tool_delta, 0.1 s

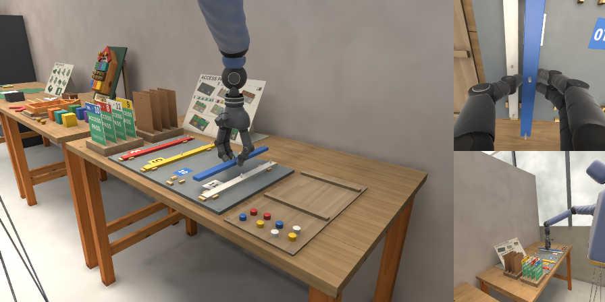R 23 382 957, 1 100 -1, -73 1 68, 24, tips 0 -23 176, 15 23 178, -15 23 178. Base. Camera 444, 0 35 94, 100 1 0

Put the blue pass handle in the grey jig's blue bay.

R509554503499501500485t500507498i500494499m500493498 B500500500
